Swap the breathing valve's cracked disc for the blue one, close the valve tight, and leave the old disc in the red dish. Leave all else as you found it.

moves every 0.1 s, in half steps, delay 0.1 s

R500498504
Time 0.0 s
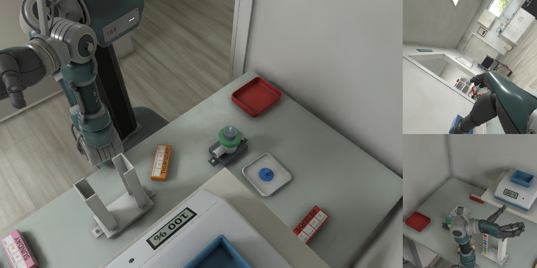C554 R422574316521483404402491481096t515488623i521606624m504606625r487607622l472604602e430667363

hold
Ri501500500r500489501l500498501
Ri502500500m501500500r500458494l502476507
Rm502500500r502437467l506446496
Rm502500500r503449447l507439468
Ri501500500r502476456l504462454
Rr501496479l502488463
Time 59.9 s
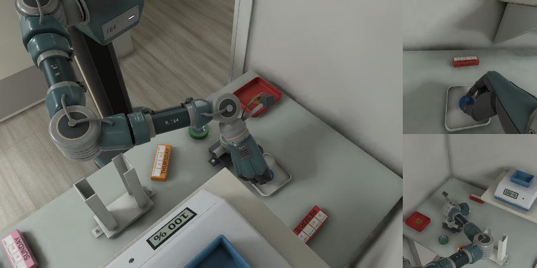C554 R539678346546588509518500402003t515532624i516557626m507543574r490540566l479539559e432628343

Rt500504499i501495498m500500499r500500499l500500499
R500492502t500506499m500500497r500500497l500500497
R500482504
R500468504i501495499m500500497r500500497e500480496
R500460504m500500497r500500497l500501498
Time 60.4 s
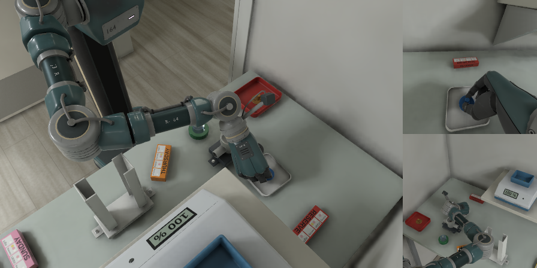C554 R539675346546588509518500402002t515533624i516556625m507543571r491540563l479539557e432627343

R500464502t501505498i501494498m500500497
Rm500500497r499501498l500501498
hold
hold
hold
R496478506500498500500
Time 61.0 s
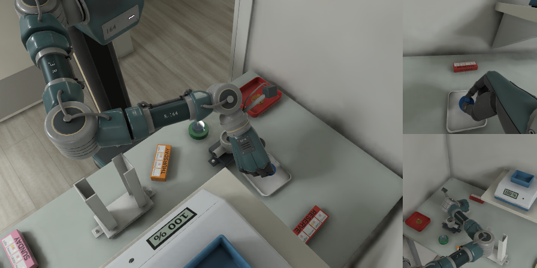C554 R539670346546588509518500402002t515533624i517556625m507543567r490541560l478540554e433624342

R487456509500496500500
R473428518498492500500m500501499r500501499e475462484
R454418531498490502500
R433422543500488500500
R418442552500488500500
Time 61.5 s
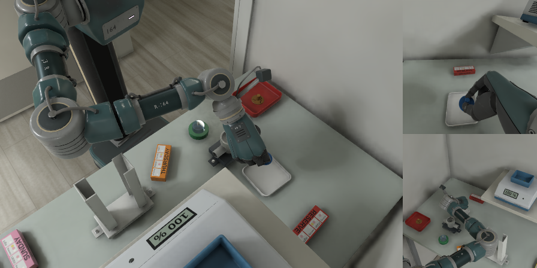C554 R534658349546588510522499403002t515533624i517556625m507544567r490542559l478540554e428617339

R410456556500488500500e431482481
R412464558500488502500e439482486
R426476547500490502500e449488490
R447484534e464492493
R475492518e480494497
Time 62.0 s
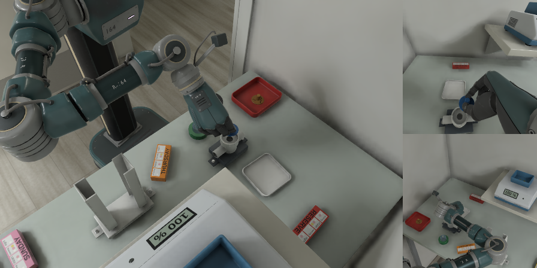C554 R512646362544588514532499405003t515533624i517556625m507544566r490542559l478540554e413613335

R491498509
hold
R500502504500498500500
hold
R500498502
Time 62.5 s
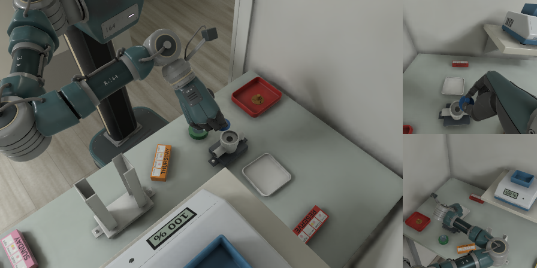C554 R509645364544588515533500406003t515533624i517556625m507544566r490542559l478540554e411612335

R502500502
R508512505500500504500
R514526507497500510500
R523546512495500516500
R531556514493500520500
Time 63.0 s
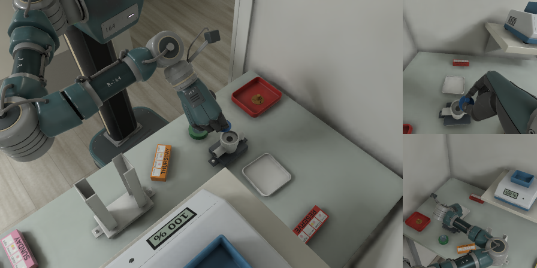C554 R510648364541590515533500406003t515533624i517556625m507544566r490542559l478540554e413612335

R527554512493500520500
R517538509495500514500e535502509
R506522504497500508500e518502505
R502510502e508500503
R502506502e504504502
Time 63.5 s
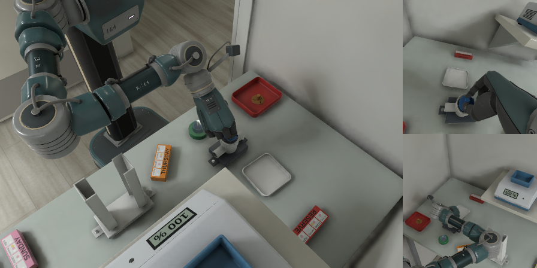C554 R515660366529595511534500406003t515533624i517556625m507544566r490542559l478540554e424615338

R504506504
R506504504
R506504504500500498500
R500506502501502492500
R494508502503502484500t501505499i500496499
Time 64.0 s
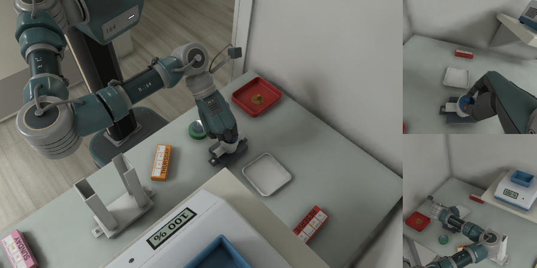C554 R516661366529595511533500406002t515533624i517556625m507544566r490542559l478540554e425616338

R490512499508500478500i500497499m500500501
R490512497508500476500r500500501
R492508497505500482500t501504499
Rm500499501l501500501
hold
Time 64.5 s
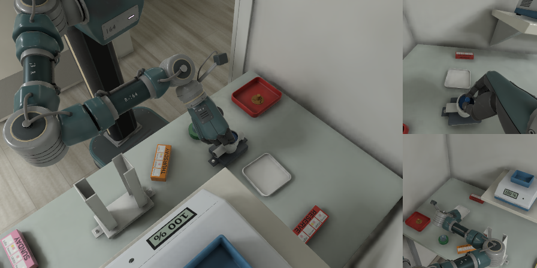C554 R515664366544589515533500406002t515533624i516557625m507544567r490542560l478540554e416621337

hold
Rt500502500i500498500
R500498502500498500500t499500500i500501500m500501499l500500499
R500498502500496500500t500499500
Rt500498500i500502500
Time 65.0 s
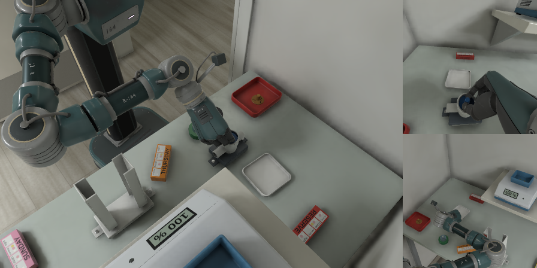C554 R515663366544588516534500406003t515533624i516557626m507544568r490542560l479540554e415621337

R500500502500498500500t501498500i500502500
R498496502500498502500t500497500i499503500
R492474501i499505500m500500502r500500502l500500502
R486448499498498500500t499499500i499505500r500498503l500500503e482472493
R476436496r500498503e474466492
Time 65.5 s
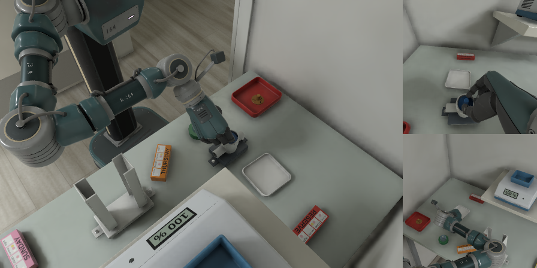C554 R514660365543589517535500406009t515529624i515562626m507545568r490542561l478540555e414620336

R474440494m499500502r500499503e471464492
R482462497l500500502e478480494
Rm500500502r500500502
Rm500500502
Rm500500502r500500501l501499501
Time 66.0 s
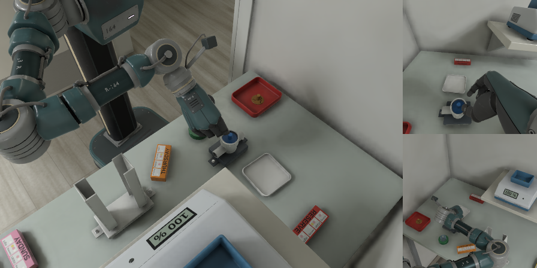C554 R510651364544588517536500407010t515529624i515564626m506544571r490540565l478540558e410614335

Rm500500502
hold
Rt500499500i500502500m500500501
Rt500490502i500512502m499499511
Rt500476502i503526502m498513535
Rt501468500i507533499m498541548
Rt501469497i506527497m500555539
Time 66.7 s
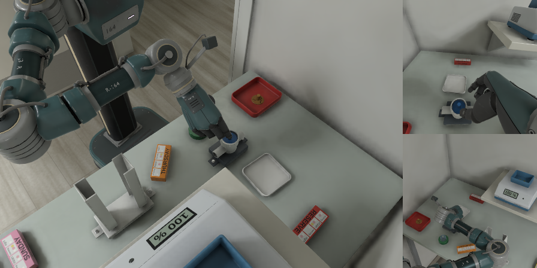C554 R510651364544588517536500407037t515514627i516583628m505548597r490540566l479539559e410614335

Rt500479497i506517497m502547518
Rm502527502
Rm501512499
hold
R495498508498494502500t500505501i500495500m500493500
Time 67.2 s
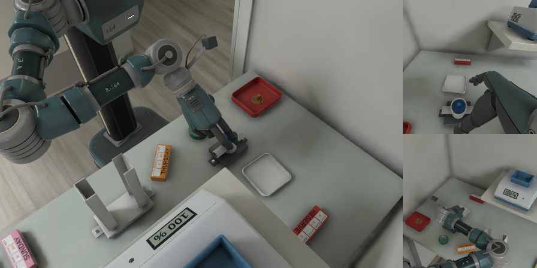C554 R510651364544588517536500407096t515488623i523604625m506605625r490540566l479539559e410614335

R489498517494480504500t500511501i500489500m500488500
R480498529487464507500t500516501i500490500m500488500
R471498538483450511500t500514501i500494499m500488500
R469498544479442513500t500513500i500493499m500488500
R468498548479438513500t500506500i500489500m500488500e464478497
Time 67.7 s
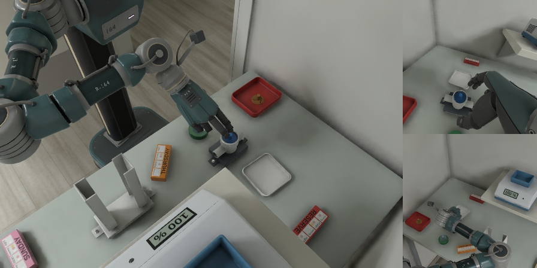C554 R505651370533592519561494421072t515505625i523592626m506590625r490540566l479539559e405613334

R471502546479438513500t500505500i500489500m500495500
R471506542479440513500t500504500i500495500m500496500
R475514536479440513500i500497500
R480520533479440513500t500501500
R486528527481438513500t500508499i500494499m500495499r500500498l500500499e496494500
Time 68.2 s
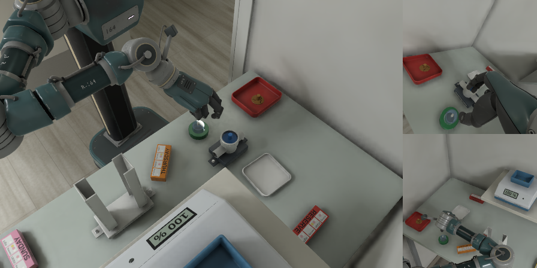C554 R497653380514598514593492465053t515513624i523580626m506580625r490540566l479539559e399609334

R490536521481438513500t500501500i500499500m500499500r500501500l500500501e500494498
R495538516481444511500i500501500m500501500r500500501l500500501e508498499
R497536512483454509500r500500501e512502499
R500524506490470505500m500501500
R500510504
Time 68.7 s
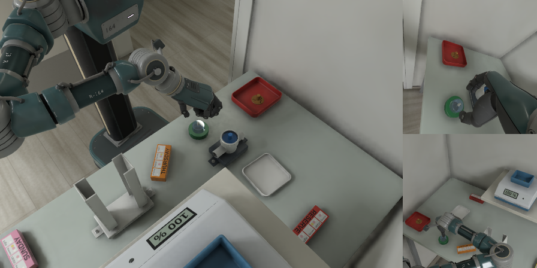C554 R494662383501600501599499513051t515514624i523579625m506580625r490540566l479539560e400608334

R498502502498496502500
hold
R500500502500500500500
R502514502
R502538500
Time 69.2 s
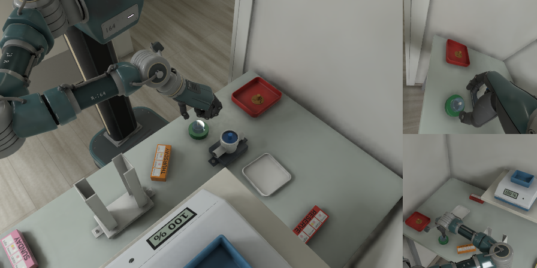C554 R494662383500600500599500516051t515514624i523579625m506580625r490540566l479539560e401608334

R502556500
R502560502
R502546504
R500524502
R500506502
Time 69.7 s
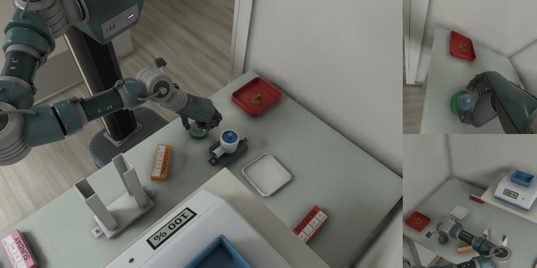C554 R495675383500600501599500516051t515514624i523579625m506580625r490540566l479539560e402614334

hold
hold
Rt500505500i500495500m500495500
hold
Rt500505500i500495500m500495500
Rt500504500i500495500m500495500
